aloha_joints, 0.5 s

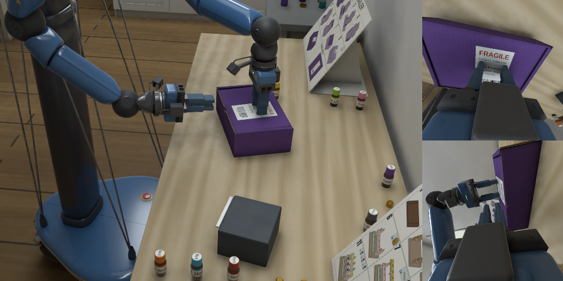R joints -3 -26 84 135 -35 -53, 401 -109 118, 89 45 -8, -8 -4 -100, 12. L joints -30 28 57 0 -86 57, 530 -44 94, 0 0 -100, 45 -89 0, 40. Torso joints 814. Base. Camera 716 -1265 851, -21 79 -58, 96 27 2
[-0.525, 0.497, 1.003, -0.001, -1.499, 0.988, 0.42, -0.048, -0.458, 1.473, 2.355, -0.615, -0.924, 0.13, 0.814, 0.000, 0.000, 0.000]

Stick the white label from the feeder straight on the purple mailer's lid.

[-0.569, 0.451, 1.060, -0.001, -1.511, 1.032, 0.42, -0.050, -0.456, 1.471, 2.356, -0.613, -0.924, 0.13, 0.814, 0.000, 0.000, 0.000]
